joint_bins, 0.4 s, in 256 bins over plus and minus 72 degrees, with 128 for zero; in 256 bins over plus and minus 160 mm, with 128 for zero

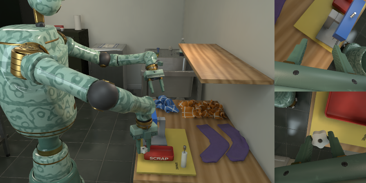R joints 81 38 -110 91 -122 75 -67, 454 -212 96, -1 0 -100, 97 25 -1, 34. L joints 61 28 -47 64 -123 91 -84, 595 160 230, 13 -59 -80, -98 -22 0, 56. Torso joints 428. Base. Camera 312 -1068 696, 12 93 -35, 99 -13 0

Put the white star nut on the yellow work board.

115 123 129 113 126 118 137 1 129 117 119 131 129 130 124 129 128 128 128 128
